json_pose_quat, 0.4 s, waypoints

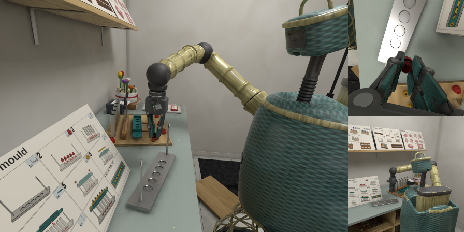R 553 111 143, 0 0 -100, 99 16 0, 17. Base. Camera 282 745 474, 28 -89 -35, -94 -33 8
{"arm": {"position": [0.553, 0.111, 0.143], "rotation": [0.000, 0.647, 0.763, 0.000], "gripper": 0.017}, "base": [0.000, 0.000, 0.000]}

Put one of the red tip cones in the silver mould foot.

{"arm": {"position": [0.507, 0.191, 0.094], "rotation": [-0.005, 0.674, 0.739, 0.008], "gripper": 0.010}}
